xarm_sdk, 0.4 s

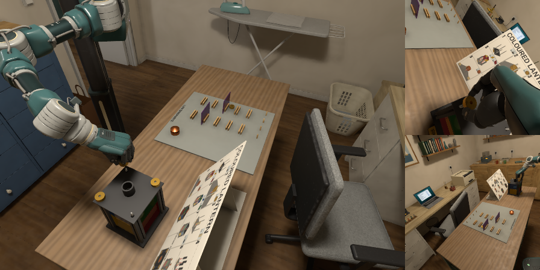R 123 -666 215, 2 -1 -100, 99 11 2, 11, tips 15 28 124, 16 63 126, 6 44 68, -9 36 63, -20 39 54. Base. Camera 289 -1145 769, 10 71 -70, 99 -13 2
arm.set_servo_cartesian([122.7, -665.9, 215.2, 178.7, 0.9, 96.6])
arm.set_gripper_position(96)
arm.move_thumb(14.7, 27.6, 124.4)
arm.move_index(15.7, 63.2, 125.6)
arm.move_middle(6.5, 43.6, 67.7)
arm.move_ring(-9.5, 35.7, 63.2)
arm.move_little(-20.3, 39.0, 54.5)
base.move(0.0, 0.0, 0.0)

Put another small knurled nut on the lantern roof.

arm.set_servo_cartesian([121.7, -668.9, 203.6, 178.9, 0.9, 96.5])
arm.set_gripper_position(0)
arm.move_thumb(15.8, 39.8, 121.3)
arm.move_index(16.5, 51.9, 122.3)
arm.move_middle(6.4, 43.6, 67.6)
arm.move_ring(-9.6, 36.4, 62.8)
arm.move_little(-20.0, 39.1, 54.3)
base.move(0.1, -0.2, 0.0)
